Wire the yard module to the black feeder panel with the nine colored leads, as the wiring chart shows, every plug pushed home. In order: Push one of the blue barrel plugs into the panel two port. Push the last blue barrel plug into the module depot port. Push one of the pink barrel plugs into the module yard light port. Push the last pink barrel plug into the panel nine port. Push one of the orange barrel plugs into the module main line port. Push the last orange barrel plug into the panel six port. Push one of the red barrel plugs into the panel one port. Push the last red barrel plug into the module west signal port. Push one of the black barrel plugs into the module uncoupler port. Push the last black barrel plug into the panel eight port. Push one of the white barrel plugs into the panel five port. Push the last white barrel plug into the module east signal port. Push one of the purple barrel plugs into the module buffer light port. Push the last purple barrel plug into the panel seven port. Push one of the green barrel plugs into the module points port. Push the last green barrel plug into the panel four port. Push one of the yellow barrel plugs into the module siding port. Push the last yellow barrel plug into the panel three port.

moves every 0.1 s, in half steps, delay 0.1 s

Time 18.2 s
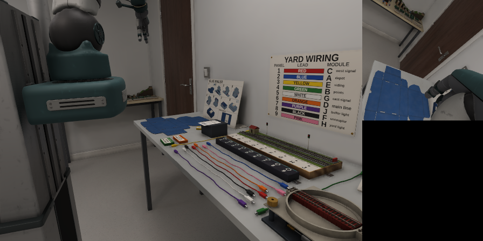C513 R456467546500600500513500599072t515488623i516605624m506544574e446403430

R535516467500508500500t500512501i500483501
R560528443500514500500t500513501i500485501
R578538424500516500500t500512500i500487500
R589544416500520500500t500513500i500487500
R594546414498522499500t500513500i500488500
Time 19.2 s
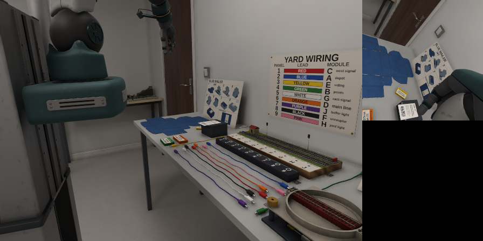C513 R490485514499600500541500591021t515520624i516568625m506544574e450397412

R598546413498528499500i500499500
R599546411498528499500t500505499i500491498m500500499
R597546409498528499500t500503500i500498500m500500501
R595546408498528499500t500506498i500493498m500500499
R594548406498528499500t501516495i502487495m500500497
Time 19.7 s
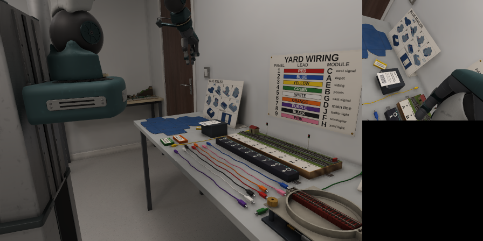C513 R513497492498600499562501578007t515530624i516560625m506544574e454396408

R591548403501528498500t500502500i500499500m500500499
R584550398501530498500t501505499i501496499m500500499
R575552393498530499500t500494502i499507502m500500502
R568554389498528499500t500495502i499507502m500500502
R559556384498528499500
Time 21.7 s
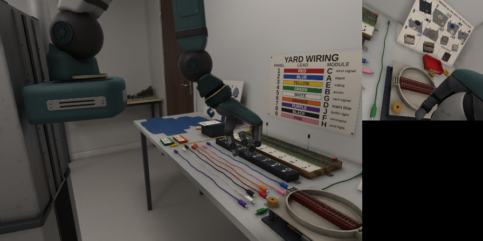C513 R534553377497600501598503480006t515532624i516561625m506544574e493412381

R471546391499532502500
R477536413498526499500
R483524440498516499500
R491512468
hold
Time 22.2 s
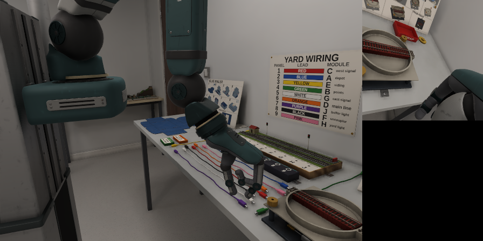C513 R528563355497600502590503457006t515532624i516561625m506544574e498422364

hold
hold
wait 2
B500500504
B500500513
B500500523
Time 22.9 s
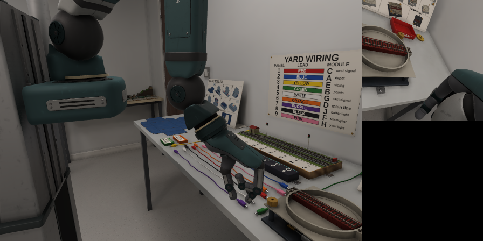C513 R528564352497600501590503456006t515532624i516561625m506544574e498422363

B500500533
B500500542
B500500551
R499500502 B500500559
B500500566
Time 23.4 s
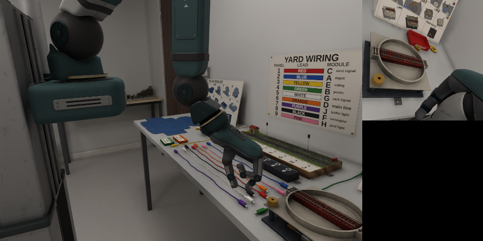C513 R531564366497600501595503468006t515532624i516561625m506544574e500422372

B500500572
B500500576
R502498501 B500500580
B500500583
B500500584
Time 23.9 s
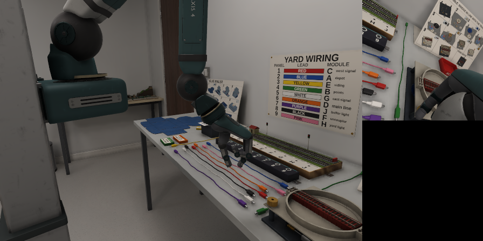C513 R533564394497600500600503494006t515532624i516561625m506544574e502422392

B500500584
B500500582
B500500579
B500500576
B500500571
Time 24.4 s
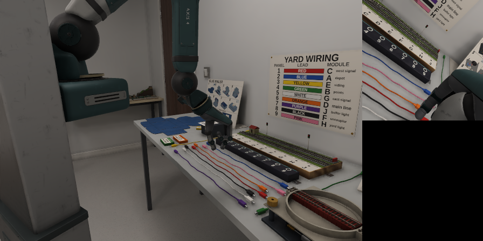C513 R527564426497600499597503524006t515532624i516561625m506544574e497422415

B500500565
B500500558
B500500550
R499500498 B500500541
B500500532
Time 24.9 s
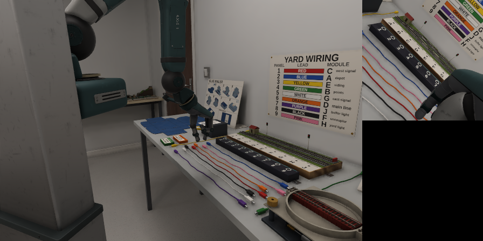C513 R515564448497600498589503545006t515532624i516561625m506544574e489422430

B500500522
R502500499 B500500512
B504500503
B516500500
B532500499
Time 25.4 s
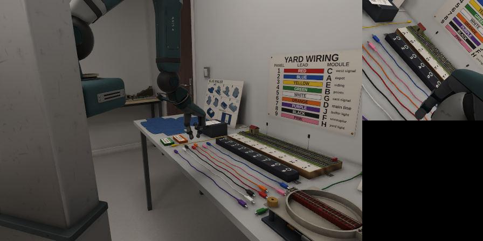C513 R511564454497600498586503551006t515532624i516561625m506544574e486422435

B545500500
B551500500
B550500500
B541500500
B526500500
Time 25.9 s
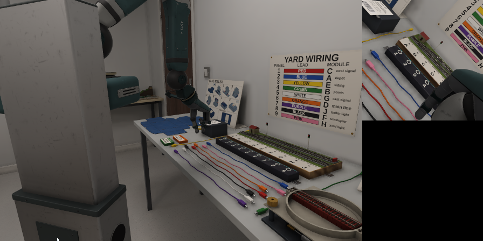C513 R517564473497600498586503551006t515532624i516561625m506544574e493422455

B510500498
B501500490
B498500477
B499500463
R503502501 B500500451
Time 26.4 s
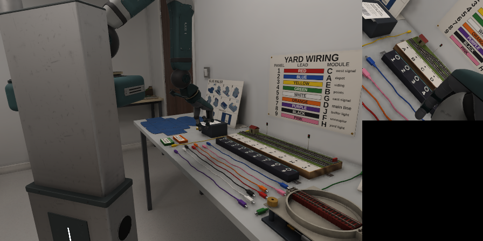C513 R522563478497600498587503549006t515532624i516561625m506544574e496422460

R502500499500502500500 B500500440
R501500497 B500500431
B500500425
B500500423
R500500500 B500500423
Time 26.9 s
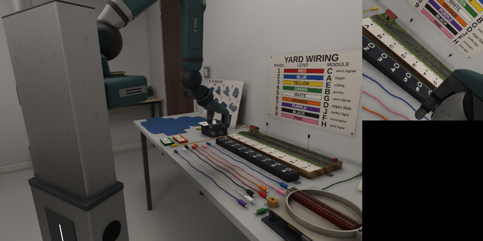C513 R534564457497600499596503527006t515532624i516561625m506544574e505422445

B500500424
B500500428
B500500436
B500500446
B500500457
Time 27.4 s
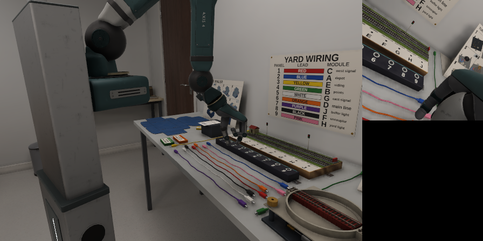C513 R542564430497600500600503501006t515532624i516561625m506544574e510422425

R499500501 B500500470
B500500483
R500500503
hold
hold
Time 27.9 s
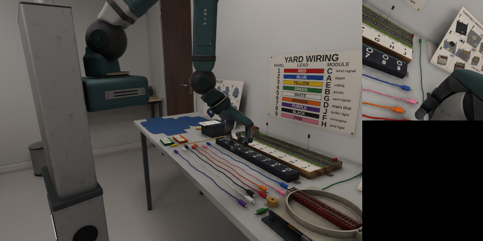C513 R543564419497600501600503491006t515532624i516561625m506544574e511422418

hold
R491508524507504498500
R482516550515506494500
R474522574520508491500
R469526586526510490500
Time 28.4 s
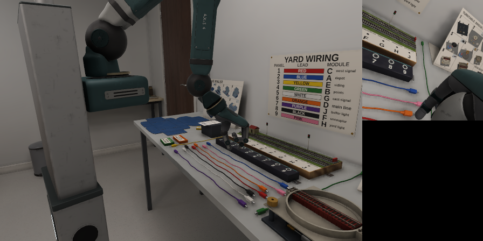C513 R541566426500600507599501489006t515532624i516561625m506544574e513424421

R467530592530510491500
R467530592530508491500
R468528587529506496500
R471526580528504497500
R478522565523502498500
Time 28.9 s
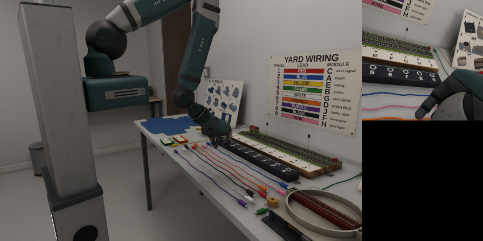C513 R533573450507595532598499481006t515532624i516561625m506544574e521438438

R484516549517502498500
R491508526511502499500
R497502510
hold
hold
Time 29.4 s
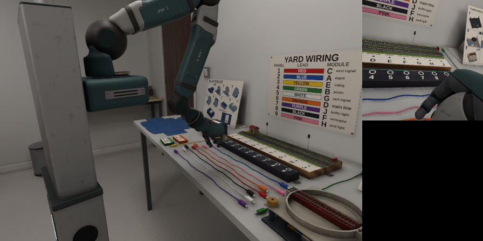C513 R530576458509590542598500480006t515532624i516561625m506544574e523446447

R505500538497488500500
R512502577497476500500
R517504606494468501500
R518504620494466501500
R519502629494466501500
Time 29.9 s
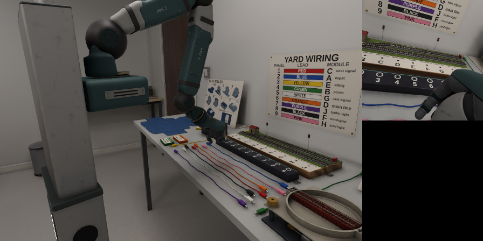C513 R532577475501592540600500497006t515532624i516561625m506544574e518443456

R518502630496468499500
R518502630496470499500
R516506629496472499500
R515522618496476499500
R512542603496480499500
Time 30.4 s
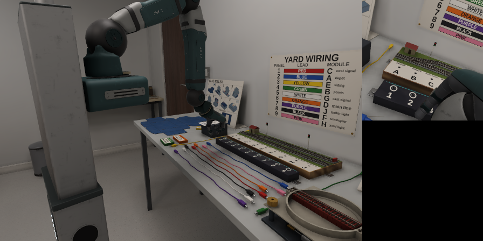C513 R537578508491593535597500525006t515532624i516561625m506544574e508442472

R508552573498486499500
R505552545500492500500
R503532518
R502512504
hold
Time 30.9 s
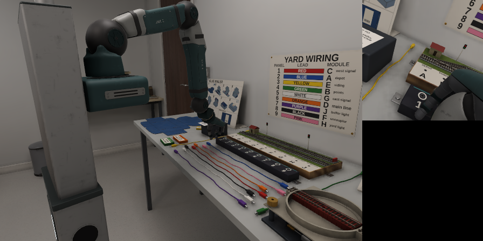C513 R539589521488594532594500533006t515532624i516561625m506544574e507454480

hold
R489512514498494499500
R479524529498490499500
R474532535498488499500
R476534532498490499500
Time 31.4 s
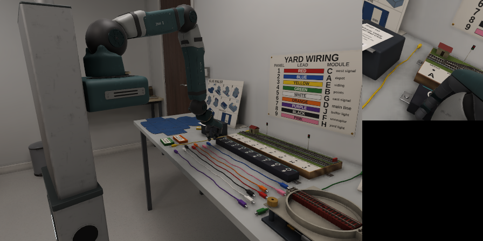C513 R537591524488594531593500537006t515532624i516561625m506544574e506456482

R485534521
R495528509500498500500
R499516502
hold
hold
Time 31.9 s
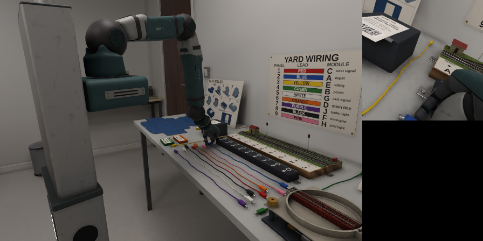C513 R533599529487595530591500541006t515532624i516561625m506544574e504464486

Rt500505500i500495500
hold
Ri500495500
Rt500501499i500498499
R501502498504506501500t500501499m500500499
R500504497513516506500m500500498
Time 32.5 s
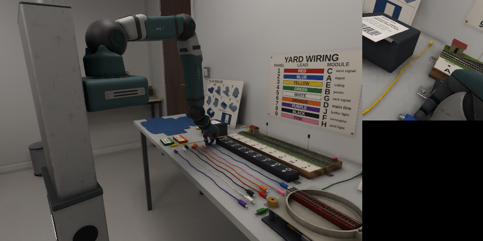C513 R533599529487595530591500541002t515534625i516559626m506544574e504464486

R499504494524524509500
R499504494531530510500
R499506492536532509500
R499506492541530507500
R498508493542528506500
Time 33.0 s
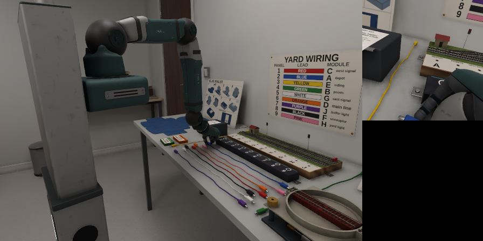C513 R533599528489585552598500521002t515534624i516559625m506544573e505468486

R498508493543524504500
R498508493544522503500
R498508493543518501500
R499508494533512501500
R501504496517506498500
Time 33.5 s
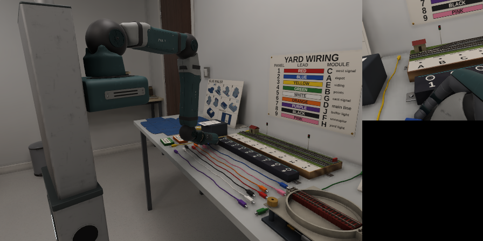C513 R533599528500559581600500500002t516534624i516559625m506544573e506483486

R501502498506502499500
hold
hold
R503466500498500499500t499505499i501495499m500500499
R504436498495498496500t499506498i501494498m500500497
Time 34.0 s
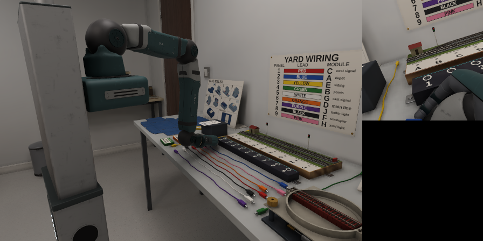C513 R533600528502553585600500497002t516534624i516559625m506544573e506486486

R508430499483490483500t500506499i501495499
R513446497469482472500i501494498m500500497
R516458500460476467500i501495499m500500497
R514464499455474466500t500504499i500496499m500500497
R514466499458474466500i500497499
